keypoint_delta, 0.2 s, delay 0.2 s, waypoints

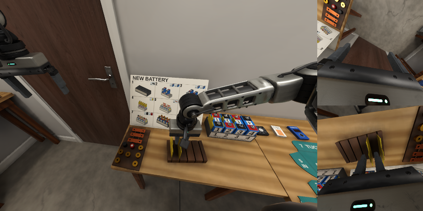R 96 425 236, 0 100 0, -100 0 2, 24. L -393 214 305, 0 100 0, -98 0 -17, 110. Base. Camera 535, 0 67 74, 100 0 0

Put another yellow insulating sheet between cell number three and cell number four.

R500500500476499501524499500 L500500500 B500500500
